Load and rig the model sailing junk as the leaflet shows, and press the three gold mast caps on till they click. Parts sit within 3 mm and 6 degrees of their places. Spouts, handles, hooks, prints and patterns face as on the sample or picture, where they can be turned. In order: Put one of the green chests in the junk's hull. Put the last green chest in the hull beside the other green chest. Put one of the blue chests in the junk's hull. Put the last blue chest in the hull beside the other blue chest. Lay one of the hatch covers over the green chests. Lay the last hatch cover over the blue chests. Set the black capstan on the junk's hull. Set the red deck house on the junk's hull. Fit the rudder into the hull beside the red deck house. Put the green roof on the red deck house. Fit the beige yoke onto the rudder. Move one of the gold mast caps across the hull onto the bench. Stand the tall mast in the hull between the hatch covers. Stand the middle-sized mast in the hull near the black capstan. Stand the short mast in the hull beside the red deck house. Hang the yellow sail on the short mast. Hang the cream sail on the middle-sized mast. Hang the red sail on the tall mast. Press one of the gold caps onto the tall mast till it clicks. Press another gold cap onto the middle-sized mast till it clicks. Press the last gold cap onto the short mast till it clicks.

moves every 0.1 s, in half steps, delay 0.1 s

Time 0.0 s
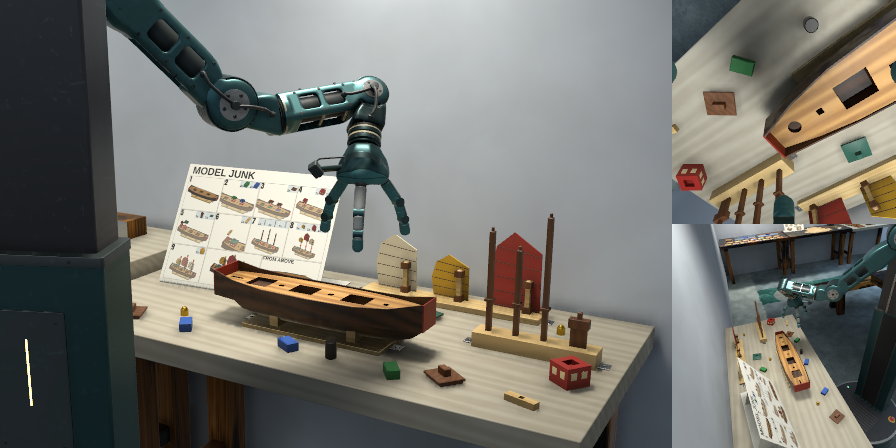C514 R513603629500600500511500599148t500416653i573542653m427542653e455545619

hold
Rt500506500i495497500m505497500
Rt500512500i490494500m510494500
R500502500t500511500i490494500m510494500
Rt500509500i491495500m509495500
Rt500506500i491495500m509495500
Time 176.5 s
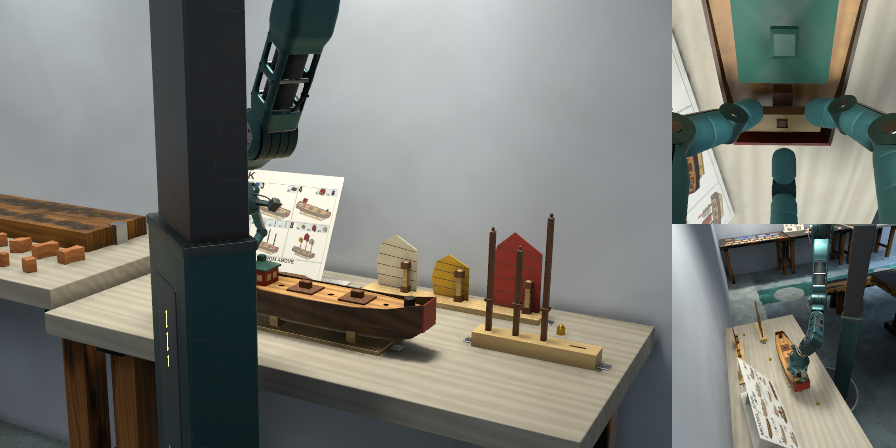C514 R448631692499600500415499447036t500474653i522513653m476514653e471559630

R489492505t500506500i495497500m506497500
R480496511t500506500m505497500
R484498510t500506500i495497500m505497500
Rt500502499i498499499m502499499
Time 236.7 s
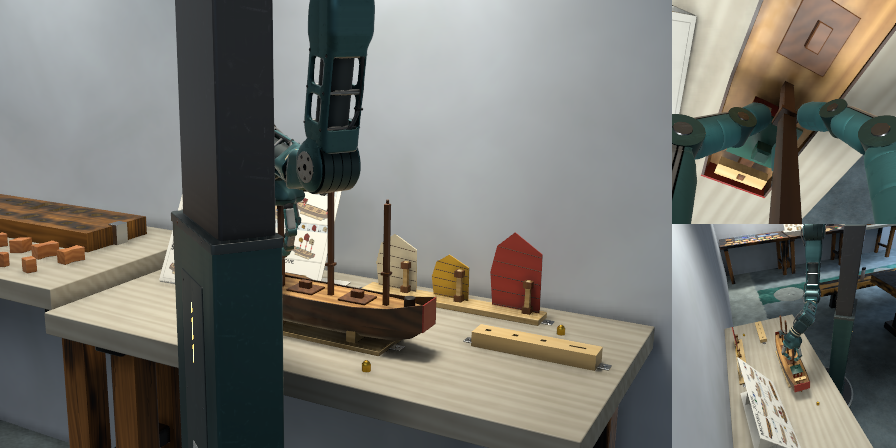C514 R472624679502600502448503415023t500481652i517510653m482510653e498569608

R500472500
R498454501t500498500
R498440501
R500426500
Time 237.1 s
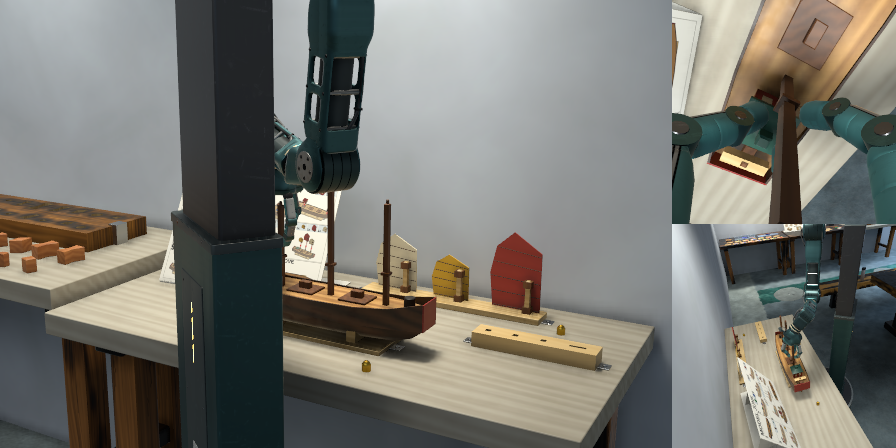C514 R472617679502600502448503415027t500478652i519511653m481511653e498569608

R501416502
R501408502
R507410504498502501500t500503500i498499500m502499500
R538444524498514501500t500504499i495497498m505497498
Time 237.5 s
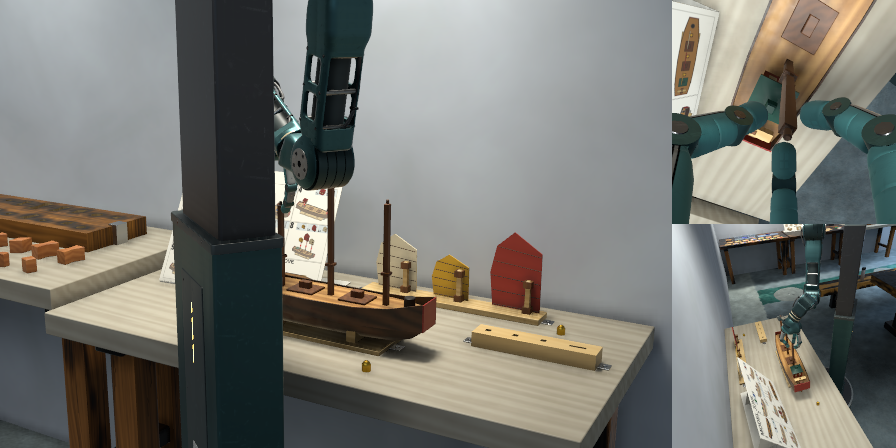C514 R472599680502600502448503415027t500478652i519511653m481511653e496568612

R572480548500526500500t500502500i498499500m502499500
R594508561500532500500
R599520563500534500500
R598524559500538500500
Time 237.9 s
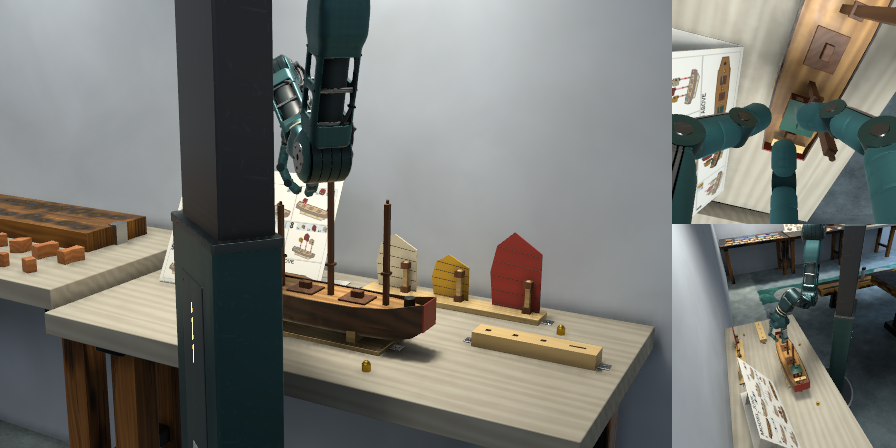C514 R487595689501600501433502425022t500481652i517510653m484509652e495567619

R598526553499538498500
R603528539499540498500
R605530526502540499500
R606530507502540499500
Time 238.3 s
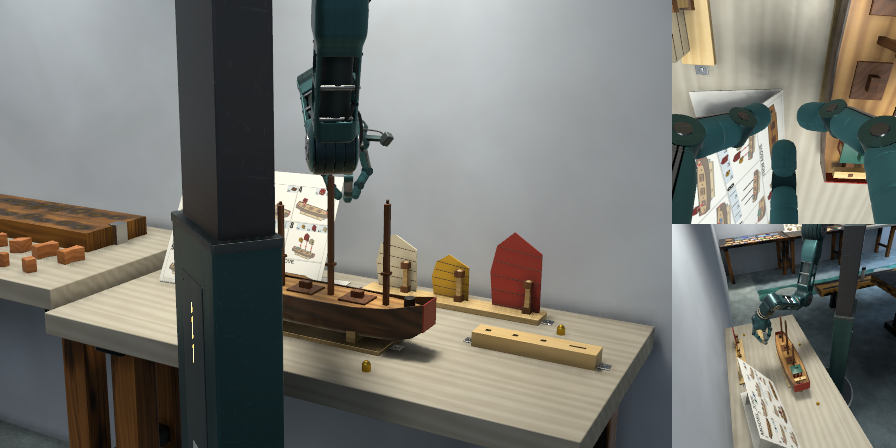C514 R508601699501600500415501447022t500481652i517510653m483510653e499565627

R607528490501540498500
R604528470499540498500
R602528456499538498500
R597526447499538498500
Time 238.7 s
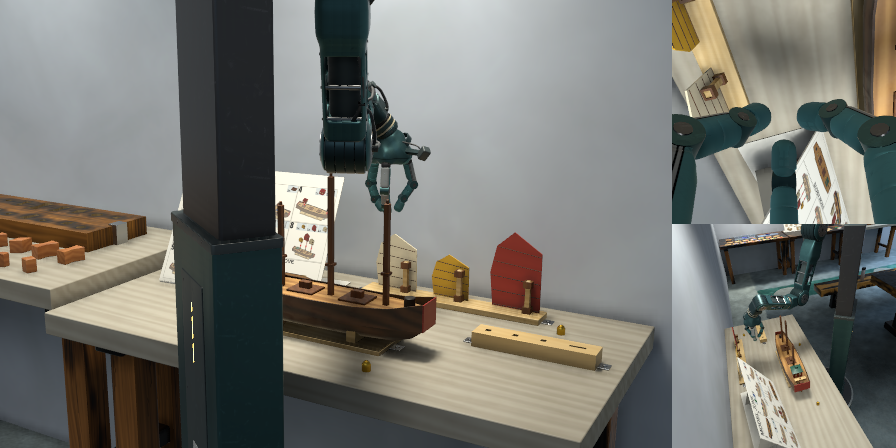C514 R530607696501600500404501473022t500481652i517510653m483510653e506565628

R596528442499536498500
R589530441499534498500
R582532445499528498500
R561530460499518498500
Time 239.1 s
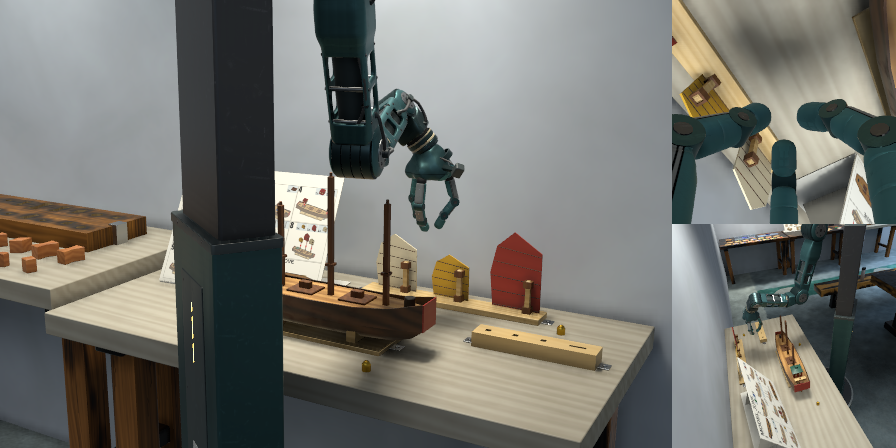C514 R550613684501600499400501498022t500481652i517510653m483510653e511566623

R538528474499510498500
R518516489
hold
hold
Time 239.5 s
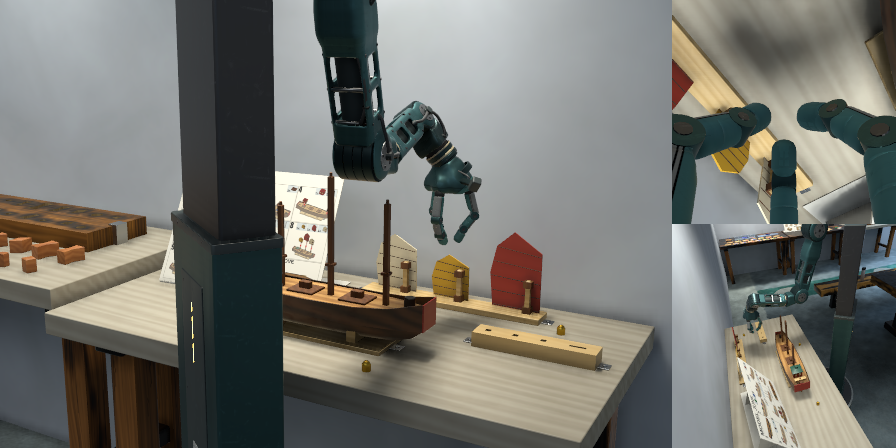C514 R557617679502600499400502505022t500481652i517510653m483510653e512567621

hold
hold
B500500501
B502500509
B505500523
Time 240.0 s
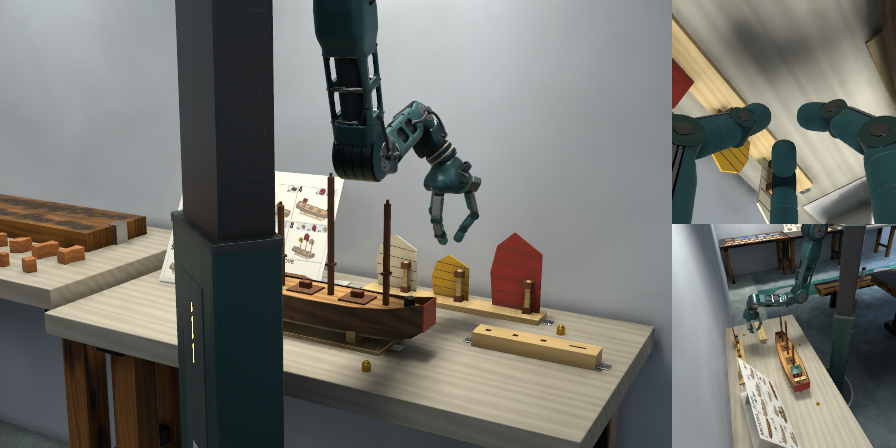C514 R557617679502600499400502505022t500481652i517510653m483510653e512567621

B508500540
R500502502 B511501555
R499502504 B513501566
B515501572
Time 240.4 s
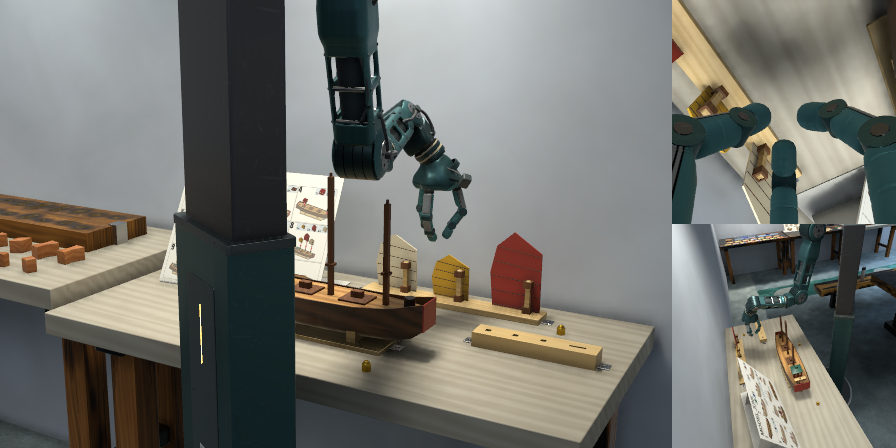C514 R550617687502600499400502495022t500481652i517510653m483510653e512567625

B515501572
B514501570
B513501563
B511501552
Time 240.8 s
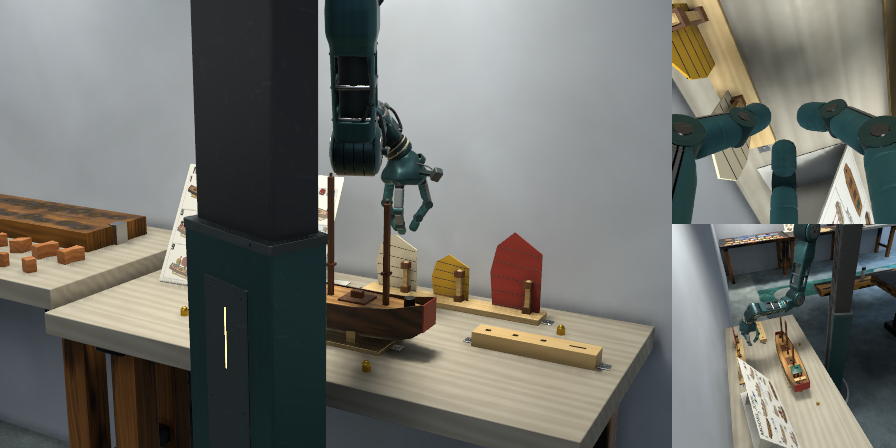C514 R534618702502600499403502474022t500481652i517510653m483510653e510567633

R500498498 B508500537
B504500520
R503500496
R503500496
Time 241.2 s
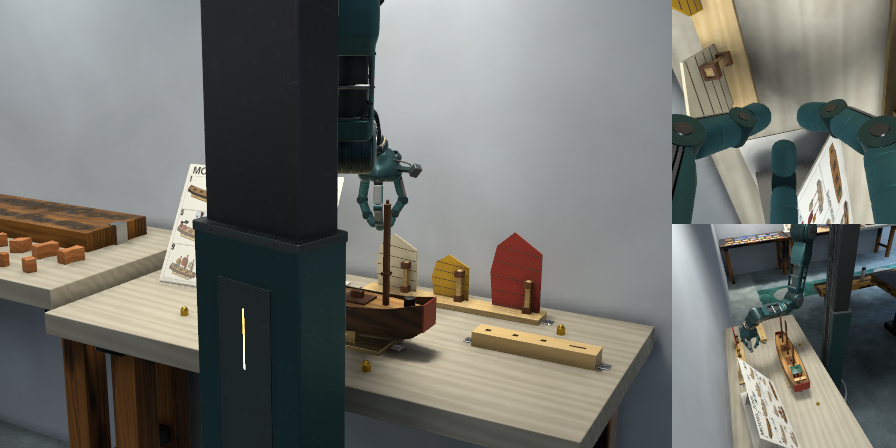C514 R524617709503600500407502463022t500481652i517510653m483510653e508567637

hold
hold
hold
hold
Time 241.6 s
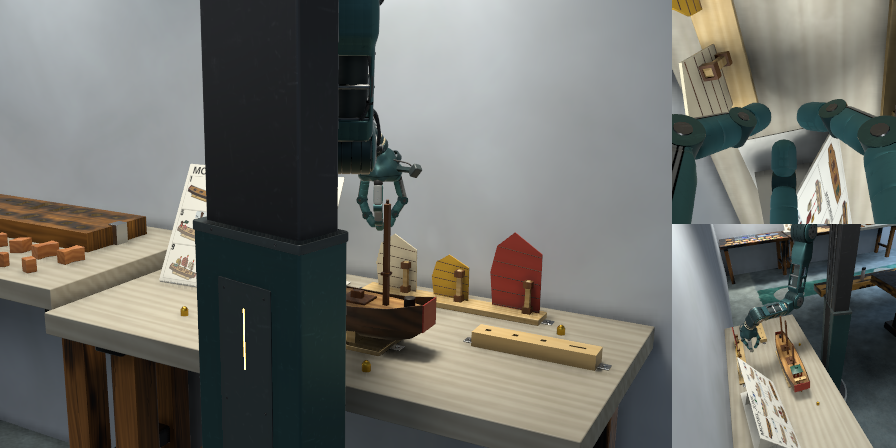C514 R524617709503600500407502463022t500481652i517510653m483510653e508567637

R520504503500504500500
R542508506500510500500
R569516510500518502500
R589520513502524502500
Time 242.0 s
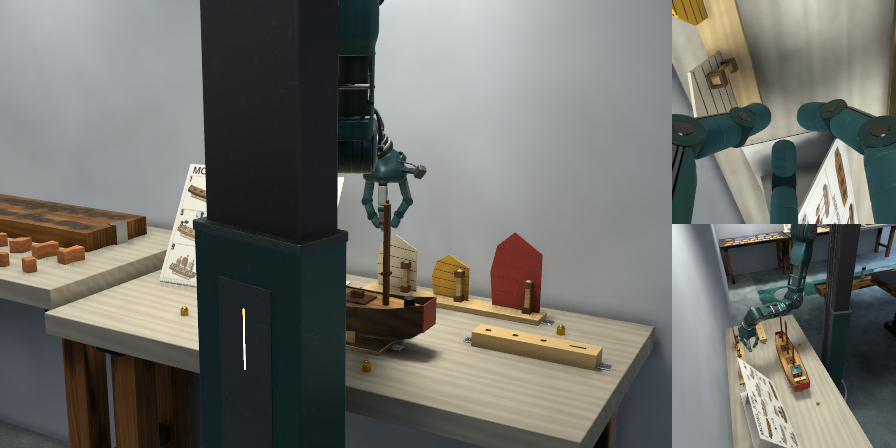C514 R528618709502600499406502466022t500481652i517510653m483510653e509566638

R601524515502528502500
R605526516502530500500
R601526515500528500500
R591526514500524500500
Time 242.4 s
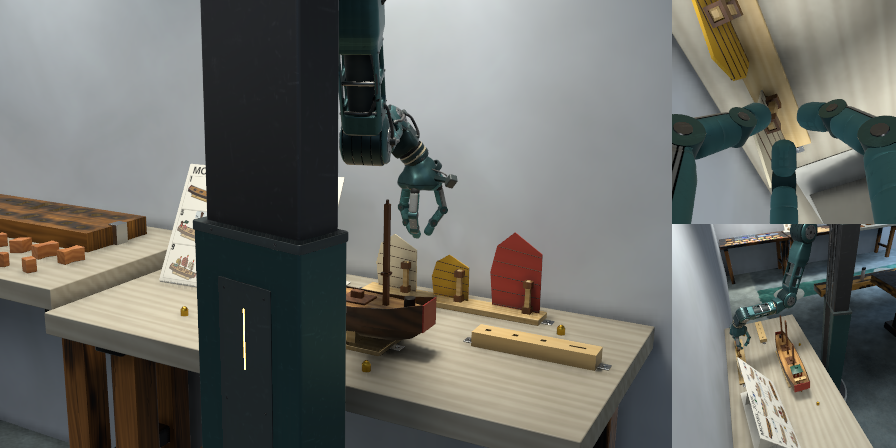C514 R548623712500600500401500485022t500481652i517510653m483510653e515563645

R569524510500518500500
R546522507
R522512503500504498500
hold
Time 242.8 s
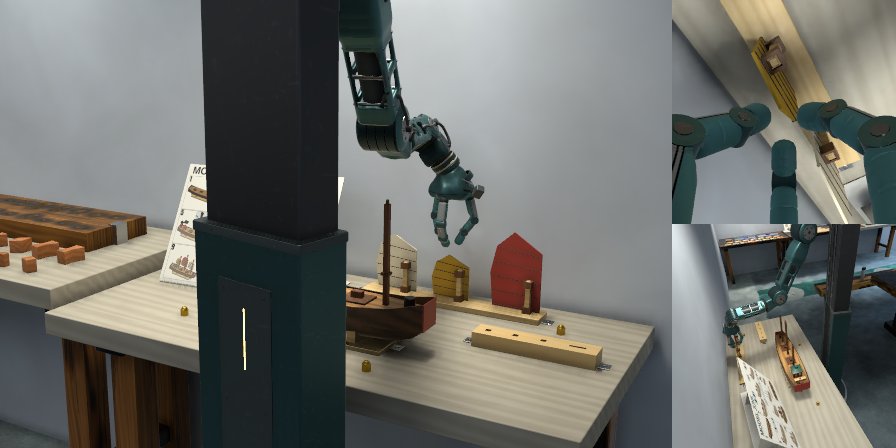C514 R563628715499600499400499498022t500481652i517510653m483510653e523559654

hold
hold
R500518500
R502540502
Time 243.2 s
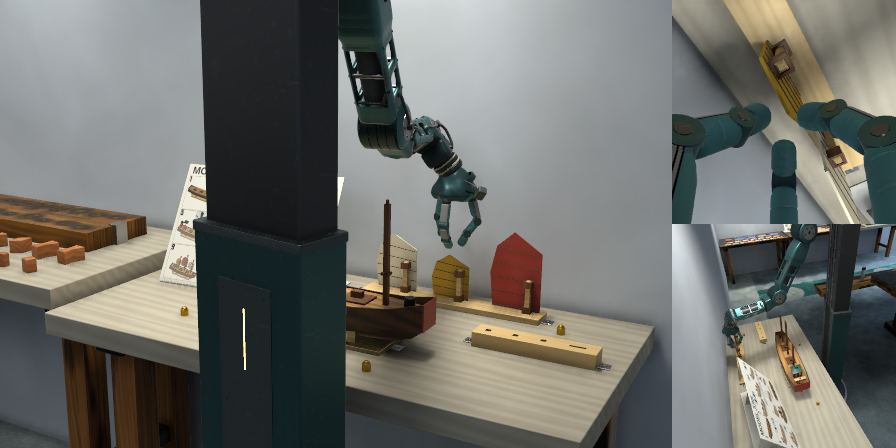C514 R564629715500600500400500499022t500481652i517510653m483510653e523558654

R502554502
R500556502500498498500
R500548502
R500532500
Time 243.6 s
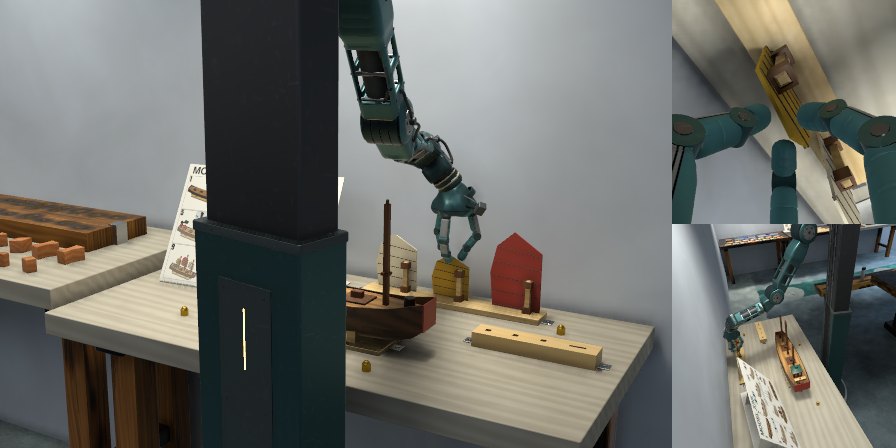C514 R564639715501600499400501498022t500481652i517510653m483510653e525556658

R500514500
hold
hold
Rt500503500i497498500m503498500
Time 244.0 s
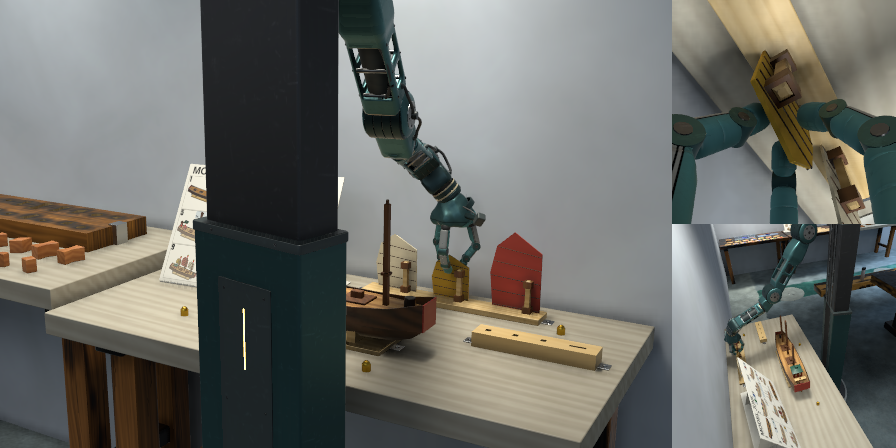C514 R564643715501600500400501498022t500481652i517510653m483510653e525554660

R500500500t500505500i495497500m505497500
Rt500505500
Rt500505500i495497500m505497500
Rt500505500i495497500m505497500
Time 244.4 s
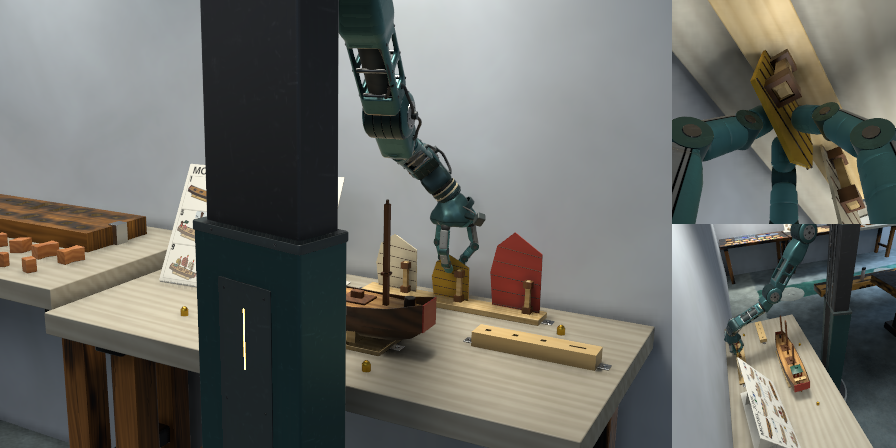C514 R564643715501600500400501498012t500486652i513507653m488507653e525554660

Rt500505500i495497500m505497500
Rt500505500m505497499
Rt500506500i499499499m501500499
Rt500504499i496498498m502499499
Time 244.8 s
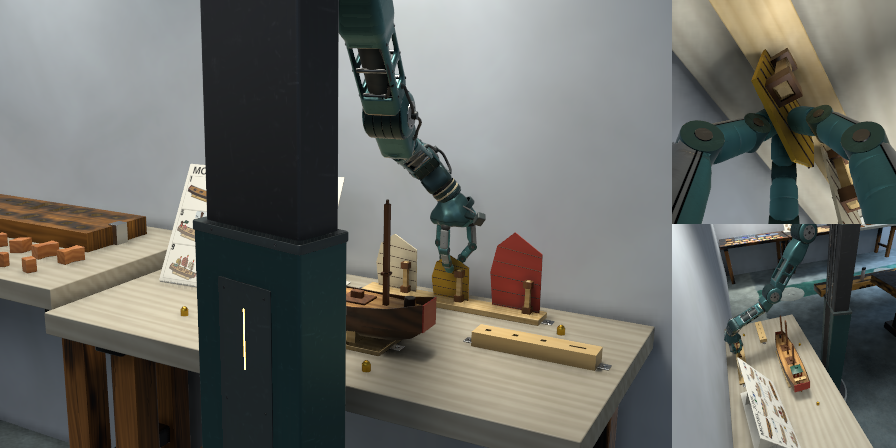C514 R564643715501600500400501498004t500490653i510506654m492505653e525554660

Rt500505497i490494495m508495496
Rt500509494i484491491m514492492
Rt500513492i480488487m517490489
hold
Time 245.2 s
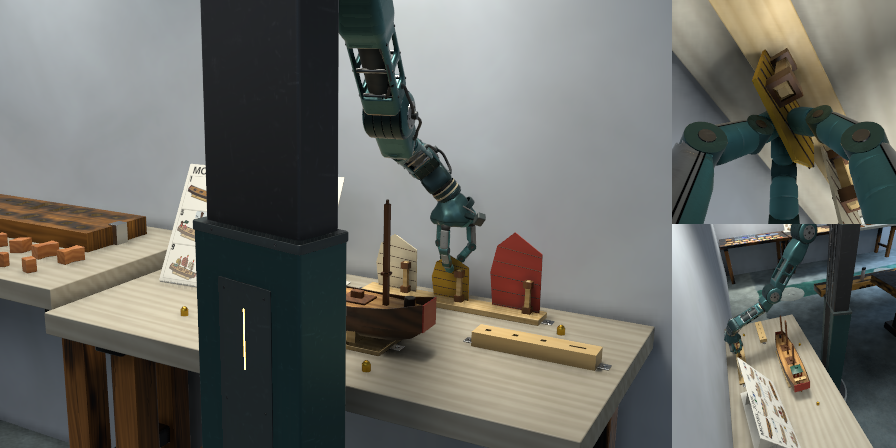C514 R564643715501600500400501498001t500492652i510506654m494504652e525554660

Rm516491489
Rt500511493
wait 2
R500486500
R500470500
R500456500
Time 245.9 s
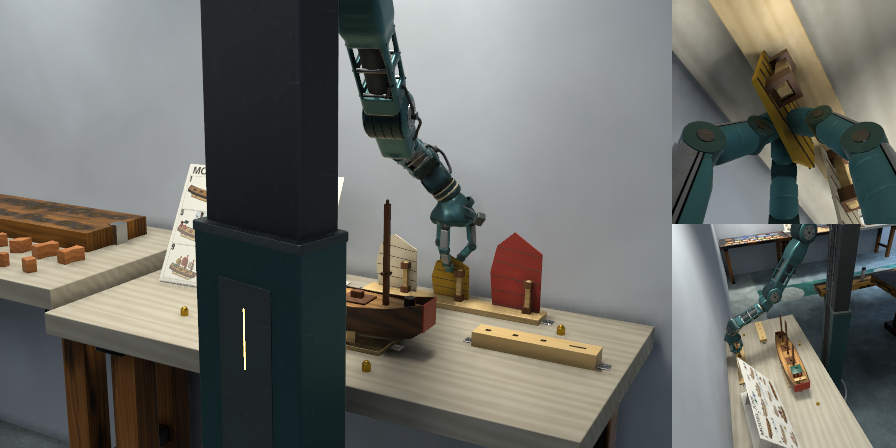C514 R564642715501600499400501498000t500493652i509505653m494503652e525554660

R500446500
R500430500
R498416502
R484412510
